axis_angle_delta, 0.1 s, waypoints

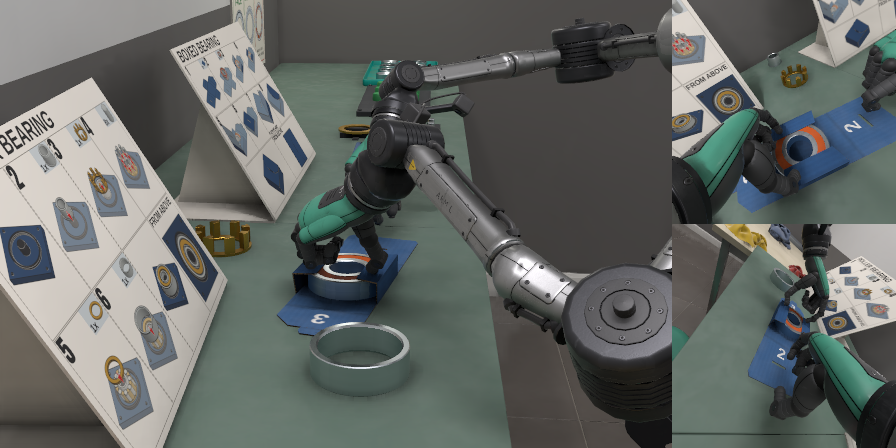R 508 -42 29, -2 13 -99, 2 99 13, 29, tips 16 17 107, 16 78 107, 6 43 74, -10 40 66, -21 39 60. L 503 149 38, -1 -35 -94, -100 0 1, 42, tips 16 -7 118, 15 -86 119, 6 -44 75, -10 -40 66, -21 -39 60. Base. Camera 161 1061 426, 34 -88 -32, -93 -36 -1

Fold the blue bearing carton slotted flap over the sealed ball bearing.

right position: 0.2 0.0 -0.2; rotation: -0.10 -0.28 0.95 1.4; gripper: 2.9; thumb: 0.0 0.0 0.0; index: 0.0 0.0 0.0; middle: 0.0 0.0 0.0; ring: 0.0 0.0 0.0; little: 0.0 0.0 0.0
left position: 0.0 0.0 -0.8; rotation: 0.98 -0.07 0.19 0.5; gripper: 4.2; thumb: -0.7 0.0 0.0; index: 0.0 0.0 0.0; ring: 0.0 0.0 0.0; little: 0.0 0.0 0.0
